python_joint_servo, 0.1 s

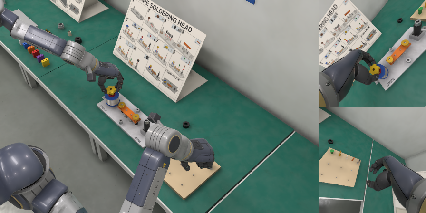R joints 74 74 -59 103 59 -92 30, 482 -392 191, 0 1 -100, 97 -25 0, 29, tips 15 24 125, 24 69 125, 6 69 125, -10 40 66, -21 39 59. L joints 35 106 -110 97 72 -44 57, 548 103 89, -1 1 -100, -96 30 1, 29, tips 15 -25 124, 24 -69 125, 6 -69 126, -10 -43 56, -22 -42 51. Torso joints 503. Base. Camera 10 -756 1097, 45 49 -74, 73 -68 0
right.servo_j([1.297, 1.296, -1.026, 1.806, 1.034, -1.600, 0.521])
right.gripper.move(0.029)
right.move_thumb(0.015, 0.024, 0.125)
right.move_index(0.024, 0.069, 0.125)
right.move_middle(0.006, 0.069, 0.125)
right.move_ring(-0.010, 0.040, 0.066)
right.move_little(-0.021, 0.039, 0.059)
left.servo_j([0.615, 1.845, -1.919, 1.686, 1.253, -0.771, 1.000])
left.gripper.move(0.029)
left.move_thumb(0.015, -0.025, 0.124)
left.move_index(0.024, -0.069, 0.125)
left.move_middle(0.006, -0.069, 0.126)
left.move_ring(-0.010, -0.043, 0.056)
left.move_little(-0.022, -0.042, 0.051)
torso.move(0.503)
base.move(0.000, 0.000, 0.000)

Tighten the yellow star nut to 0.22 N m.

right.servo_j([1.298, 1.296, -1.026, 1.807, 1.034, -1.601, 0.521])
right.gripper.move(0.030)
right.move_ring(-0.010, 0.041, 0.065)
left.servo_j([0.682, 1.792, -1.875, 1.634, 1.490, -0.666, 0.478])
left.gripper.move(0.015)
left.move_thumb(0.016, -0.041, 0.120)
left.move_index(0.023, -0.062, 0.123)
left.move_middle(0.006, -0.059, 0.123)
left.move_little(-0.021, -0.041, 0.051)
base.move(0.000, 0.000, 0.001)
